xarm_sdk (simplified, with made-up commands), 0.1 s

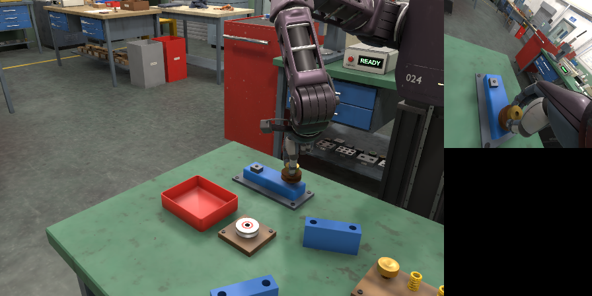R 421 -122 899, 0 0 -100, -69 -73 0, 22, tips 13 22 104, 21 55 105, 6 58 105, -9 36 47, -18 35 43. Base. Camera 967 305 1284, -57 -69 -45, -77 64 -1
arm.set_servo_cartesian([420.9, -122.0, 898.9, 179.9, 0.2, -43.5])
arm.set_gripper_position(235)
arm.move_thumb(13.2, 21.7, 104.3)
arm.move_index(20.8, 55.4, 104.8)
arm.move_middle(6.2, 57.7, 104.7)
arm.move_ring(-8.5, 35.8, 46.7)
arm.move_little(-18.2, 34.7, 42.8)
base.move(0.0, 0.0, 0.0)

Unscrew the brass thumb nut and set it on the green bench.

arm.set_servo_cartesian([418.7, -120.3, 898.3, 179.9, 0.2, -13.0])
arm.set_gripper_position(76)
arm.move_thumb(9.3, 35.8, 100.2)
arm.move_index(18.8, 50.0, 103.4)
arm.move_middle(5.8, 49.4, 101.8)
arm.move_ring(-8.9, 35.3, 47.0)
arm.move_little(-17.8, 34.8, 43.4)
